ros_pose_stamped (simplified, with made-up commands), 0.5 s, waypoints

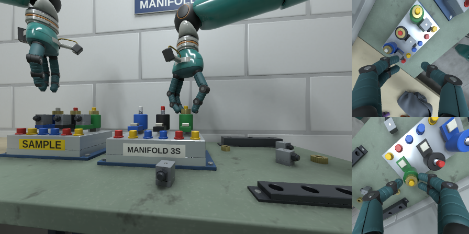R 503 12 129, 0 1 -100, 56 83 0, 31, tips 0 -25 145, 12 24 146, -12 24 147. L 463 397 194, 1 0 -100, -77 -63 -1, 45, tips 0 31 145, 12 -31 147, -12 -31 146. Base. Head 6 0. Camera 183 9 104, 99 10 0, 10 -99 0
right_pose: {position: {x: 0.5028, y: 0.0118, z: 0.1295}, orientation: {x: -0.292, y: -0.956, z: -0.003, w: 0.003}}
right_gripper: {position: 0.0315}
right_thumb: {thumb_x: 0.0000, thumb_y: -0.0247, thumb_z: 0.1454}
right_index: {index_x: 0.0115, index_y: 0.0236, index_z: 0.1461}
right_middle: {middle_x: -0.0115, middle_y: 0.0240, middle_z: 0.1465}
left_pose: {position: {x: 0.4627, y: 0.3971, z: 0.1942}, orientation: {x: -0.904, y: 0.428, z: -0.005, w: 0.000}}
left_gripper: {position: 0.0449}
left_thumb: {thumb_x: 0.0000, thumb_y: 0.0313, thumb_z: 0.1451}
left_index: {index_x: 0.0115, index_y: -0.0307, index_z: 0.1466}
left_middle: {middle_x: -0.0115, middle_y: -0.0307, middle_z: 0.1463}
base: {forward: 0.0000, left: 0.0000, turn_left: 0.000}
head: {pan: 0.103, tilt: 0.002}

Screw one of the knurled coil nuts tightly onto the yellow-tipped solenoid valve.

right_pose: {position: {x: 0.5044, y: 0.0120, z: 0.1294}, orientation: {x: 0.280, y: -0.960, z: -0.005, w: -0.002}}
right_gripper: {position: 0.0310}
right_thumb: {thumb_x: 0.0000, thumb_y: -0.0248, thumb_z: 0.1451}
right_index: {index_x: 0.0115, index_y: 0.0238, index_z: 0.1461}
right_middle: {middle_x: -0.0115, middle_y: 0.0242, middle_z: 0.1463}
left_pose: {position: {x: 0.4628, y: 0.3973, z: 0.1938}, orientation: {x: -0.904, y: 0.428, z: -0.005, w: 0.000}}
left_gripper: {position: 0.0454}
left_thumb: {thumb_x: 0.0000, thumb_y: 0.0320, thumb_z: 0.1452}
left_index: {index_x: 0.0115, index_y: -0.0308, index_z: 0.1465}
left_middle: {middle_x: -0.0115, middle_y: -0.0303, middle_z: 0.1464}
base: {forward: 0.0001, left: 0.0000, turn_left: 0.000}
head: {pan: 0.103, tilt: 0.000}
